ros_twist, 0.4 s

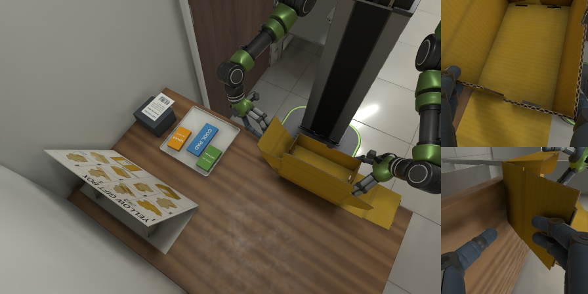R 455 -129 82, 23 87 -44, -6 47 88, 43, tips 0 -31 146, 12 30 147, -12 30 147. L 446 193 60, 32 -60 -73, -95 -23 -23, 126, tips 0 75 145, 12 -74 147, -12 -74 147. Base. Camera 930 103 979, -34 -32 -88, -55 83 -9

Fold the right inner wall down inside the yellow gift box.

right_twist: {linear: {x: 0.023, y: 0.110, z: 0.031}, angular: {x: -0.18, y: 0.00, z: 0.23}}
right_gripper: {position: 0.050}
right_thumb: {thumb_x: 0.000, thumb_y: -0.006, thumb_z: 0.000}
right_index: {index_x: 0.000, index_y: 0.006, index_z: 0.000}
right_middle: {middle_x: 0.000, middle_y: 0.006, middle_z: 0.000}
left_twist: {linear: {x: 0.000, y: 0.000, z: 0.000}, angular: {x: 0.00, y: 0.00, z: 0.00}}
left_gripper: {position: 0.115}
left_thumb: {thumb_x: 0.000, thumb_y: -0.017, thumb_z: 0.004}
left_index: {index_x: 0.000, index_y: -0.002, index_z: -0.004}
left_middle: {middle_x: 0.000, middle_y: 0.001, middle_z: 0.001}
cmd_vel: {linear: {x: 0.000, y: 0.000}, angular: {z: 0.000}}
